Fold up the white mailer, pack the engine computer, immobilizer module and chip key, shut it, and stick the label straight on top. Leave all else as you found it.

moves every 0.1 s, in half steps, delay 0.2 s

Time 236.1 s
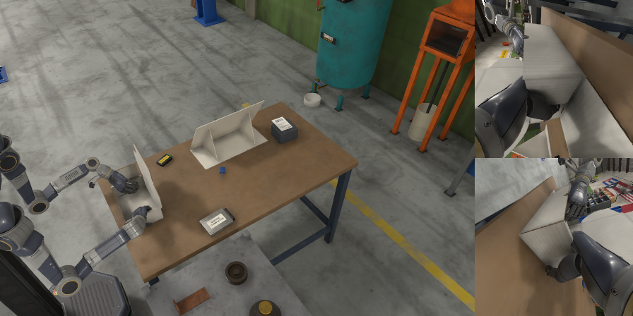C544 R381841498533587537448484584022t515528624i521565625m504565625r487566621l473568609e326811409 L355840548564570531450507586000t516459623i521445625m504446624r487447621l473447609e253815510

hold
R507534493505496495500i500501500m500499500r500499500l500499500
R504530497497500490500t500504500i500497500m500495500r500495500l500495500 Lt502481492i499513495m500504498
R502522502492506485500 Lt502478490i498515494r501501500
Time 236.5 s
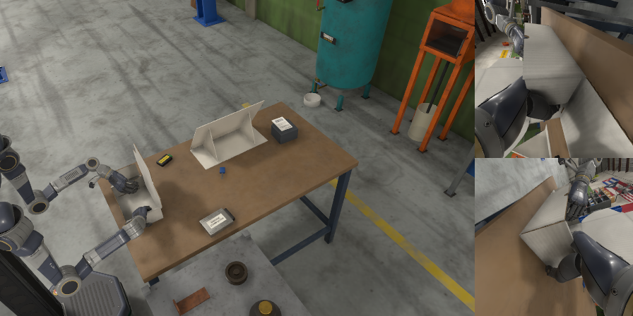C544 R381841498533588535448485584022t515528624i521566625m504565625r487566621l473568609e327811409 L355840548564570531450507586000t516459623i521445625m504446624r487447621l473447609e253815510

R499516508488508482500t500504500i500496500
R499512510486510482500t500503500m500495500r500495500l500495500 Li499516493m500504498r500502499
R501510506490508487500t500499500r500495500l500495500
Ri500497501m500495500r500495500l500495500
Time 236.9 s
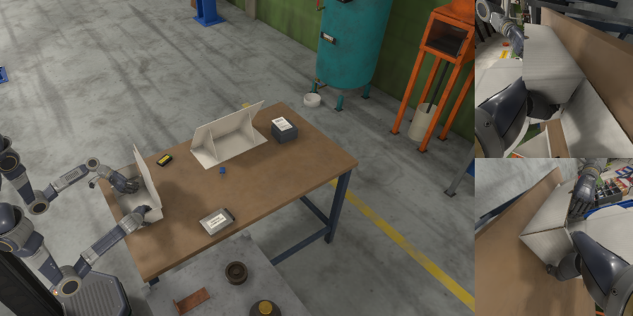C544 R381841498542587524453498588016t515531625i521563625m504560625r487560622l473562609e325812409 L355840548564570531451507587000t516458622i520445625m504446624r488448621l473447609e253815510

Ri500497501m500495500r500495500l500495500
Ri500497501m500495500r500495500l500495500
Ri500495500m500496500r500496500l500496500
Ri501494500
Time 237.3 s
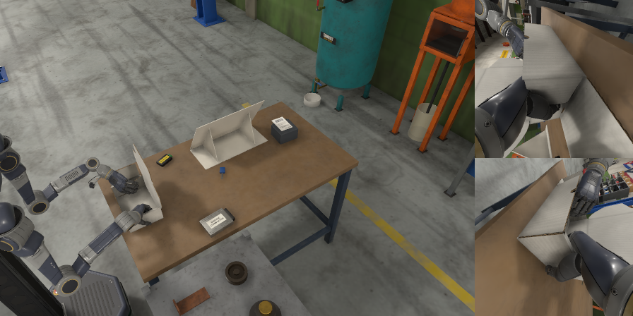C544 R381840499545586523454500589013t515529625i520560626m504553625r487553622l472555609e324812410 L355840548564570531450507587000t517458623i524446625m504447624r487448620l473447609e253815510

Ri501494500m501500500r500500499
Ri501493500
Rt500509498i500495498m500497499r500499500l500496500
Rt501520494i499490495m500494497r500499500
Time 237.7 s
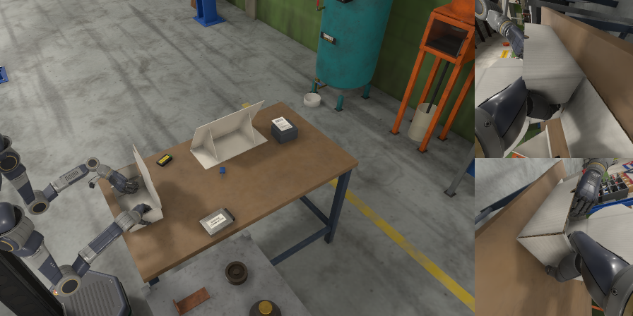C544 R381840499545586523454500589012t516528625i521557627m504552626r487552621l472553609e324812410 L355840548564570531450507587000t517458623i524446625m504447624r487448620l473447609e253815510

Rt502529490i499485492m500492496r501497499
Rt503529489m501492496r501496498l501497499 Lt501483493i497512495m500503499r500501500
Ri500492497m501491496l502496498 L494512501t500494498i499504499m500501500
L491504505t500501500i500499500m500499500r500499500l500499500
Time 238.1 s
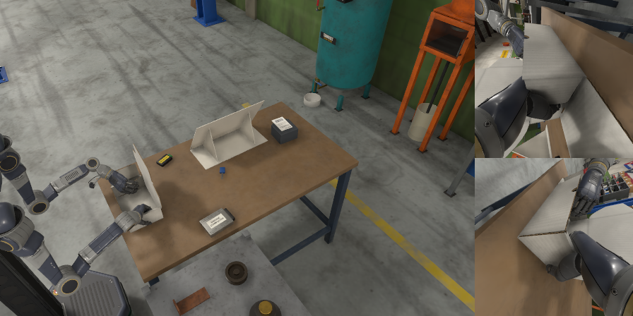C544 R381841499546586522454501589004t515532624i521551624m504551625r488552621l471551610e324812410 L355840548564570531450507587000t517458623i523445626m504447624r487448621l473447609e253815510

L487488510t500502500i501498500m500498500r500498500l500498500
Ri499493497l502497499 L484466512t500502500i501497500m500496500r500496500l500496500
L487440508494502501500t500503500i501496500m500495500r500496500
L490424503488500515500t499511501i499489500m500490501r500487500l500488500
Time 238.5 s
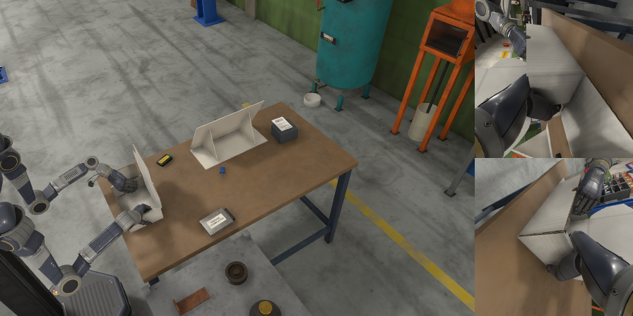C544 R382841499546586522454502589004t515532624i521550624m504551625r488551621l472550609e324812410 L353836550565569531451507587003t517462623i524443626m504444624r487445621l473444609e253815510

L492418499487500523500m500491501r500490500l499491501
L490422501487500525500t499504501i497497500m500497501r500495501l500493500
L474436513489500521500t499508500i498493500m500492500r500492501l500490500
L460454529492498517500t499509500i499492500m500491500r500491500l500489500
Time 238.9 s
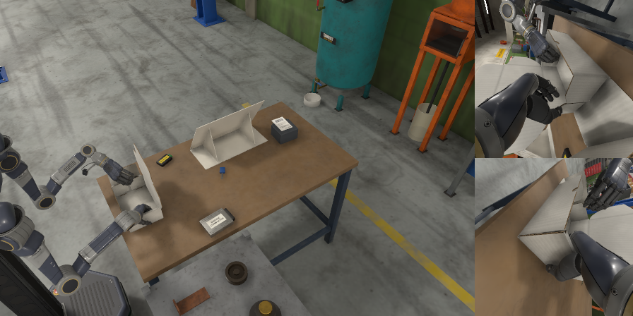C544 R381841499546586522454502589004t515532624i521550624m504551625r488551621l472551609e325812410 L350820550554580524450508586022t516472624i523434626m504435625r487434621l472434609e261813519

Ri499494498m501491495 L460476549494498515500e515488546
L465496568494500513500
L468506577494500513500
L471506571496498514500
